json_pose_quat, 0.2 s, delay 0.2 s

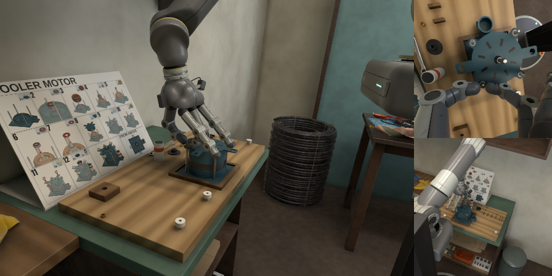R 557 1 118, -15 -12 -98, -92 38 9, 8, tips 0 -17 158, 30 124 157, 0 14 160, -30 124 157. Camera 305 635 379, 28 -90 -34, -95 -32 6
{"arm": {"position": [0.557, 0.001, 0.118], "rotation": [0.097, 0.558, -0.824, 0.009], "gripper": 0.008, "thumb": [0.000, -0.017, 0.158], "index": [0.030, 0.124, 0.157], "middle": [0.000, 0.014, 0.160], "ring": [-0.030, 0.124, 0.157]}}

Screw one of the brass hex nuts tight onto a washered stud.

{"arm": {"rotation": [0.096, 0.554, -0.827, 0.009], "gripper": 0.002, "thumb": [0.000, -0.013, 0.158], "index": [0.030, 0.124, 0.158], "middle": [0.000, 0.010, 0.160]}}
